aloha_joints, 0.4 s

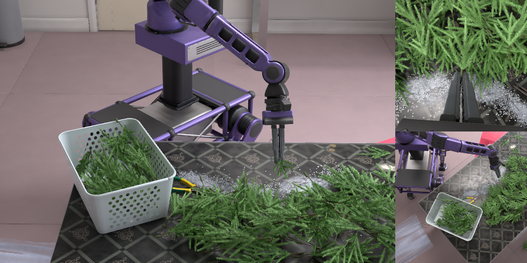R joints -55 78 50 58 96 -50 65, 246 725 126, 30 37 -88, 78 -63 0, 3. Torso joints 52. Camera 1463 1644 1118, -60 -61 -51, -72 70 0
[-0.957, 1.358, 0.879, 1.005, 1.675, -0.869, 1.135, 0.04, 0.052]

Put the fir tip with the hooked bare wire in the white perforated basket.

[-0.819, 1.243, 0.902, 1.184, 1.688, -0.848, 1.113, 0.00, 0.052]
